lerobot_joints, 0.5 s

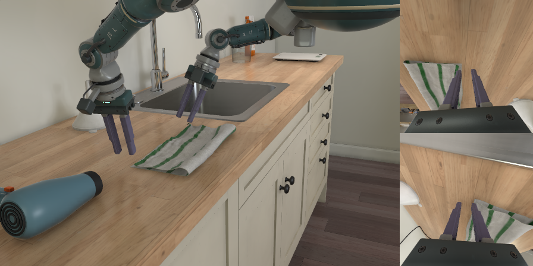R joints 53 -8 -73 49 -125 55 122, 394 121 945, 18 42 -89, -90 -29 -32, 24. L joints 73 73 -108 72 114 -53 -77, 311 401 953, 9 -23 -97, 90 43 -2, 24. Torso joints 709. Camera -398 922 1280, 64 -69 -33, -74 -67 -3
{"right_j1.pos": 53.4, "right_j2.pos": -8.2, "right_j3.pos": -72.8, "right_j4.pos": 49.5, "right_j5.pos": -125.4, "right_j6.pos": 55.4, "right_j7.pos": 121.7, "right_grip.pos": 30, "left_j1.pos": 73.4, "left_j2.pos": 73.2, "left_j3.pos": -108.2, "left_j4.pos": 72.0, "left_j5.pos": 113.7, "left_j6.pos": -52.7, "left_j7.pos": -76.8, "left_grip.pos": 30, "t1.pos": 708.6}

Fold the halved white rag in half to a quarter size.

{"right_j1.pos": 56.0, "right_j2.pos": 6.1, "right_j3.pos": -71.7, "right_j4.pos": 76.7, "right_j5.pos": -124.1, "right_j6.pos": 72.3, "right_j7.pos": 133.4, "right_grip.pos": 30, "left_j1.pos": 77.1, "left_j2.pos": 80.9, "left_j3.pos": -109.6, "left_j4.pos": 87.5, "left_j5.pos": 101.6, "left_j6.pos": -51.3, "left_j7.pos": -42.3, "left_grip.pos": 35, "t1.pos": 708.6}
